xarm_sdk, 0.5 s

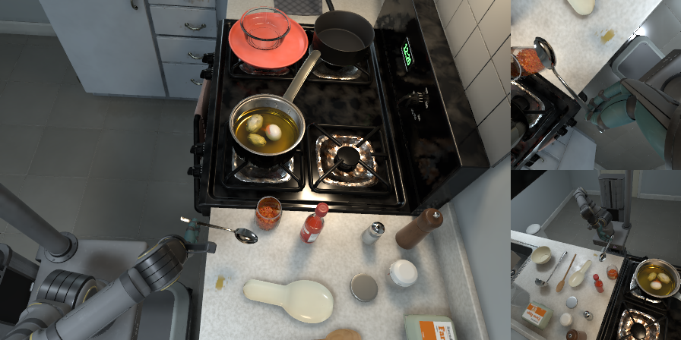R 334 153 1039, 12 94 -31, -5 -31 -95, 0, tips 13 34 104, 20 46 106, 5 44 105. Camera 439 -152 1833, 4 49 -87, 100 2 5
arm.set_servo_cartesian([334.4, 152.8, 1038.9, -108.3, 0.6, -7.5])
arm.set_gripper_position(0)
arm.move_thumb(13.5, 34.3, 104.0)
arm.move_index(20.2, 46.3, 105.7)
arm.move_middle(5.2, 44.4, 104.5)

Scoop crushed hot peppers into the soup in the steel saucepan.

arm.set_servo_cartesian([372.0, 206.1, 1103.6, -102.3, 19.6, -16.2])
arm.move_thumb(12.6, 41.6, 101.1)
arm.move_index(18.6, 39.8, 103.3)
arm.move_middle(5.1, 43.4, 104.5)
